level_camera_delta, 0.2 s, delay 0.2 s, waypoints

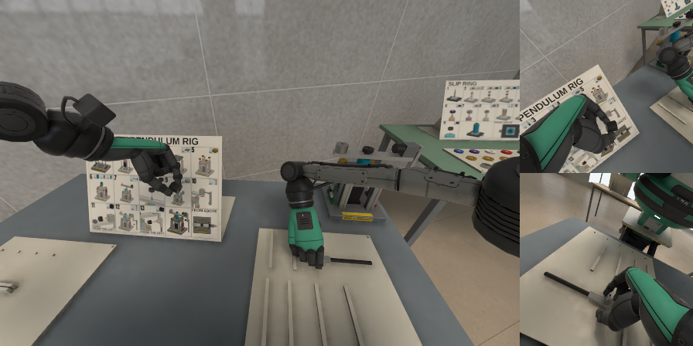R 132 426 241, 24 97 -3, -11 -1 -99, 16, tips 15 25 124, 15 68 126, 6 44 74, -10 41 66, -21 39 60. L -196 232 291, 25 97 -6, -27 1 -96, 5, tips 15 -33 124, 16 -62 125, 7 -44 65, -10 -41 58, -22 -41 53. Base. Head 6 21. Camera 1210, -1 57 82, 100 3 0

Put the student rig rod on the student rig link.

R500503499499499499484t500508501i501490500m500500500r500500500l500500500 L500500500500500500495t501494498i501506498m500500501r500500500l501501501 B500500500
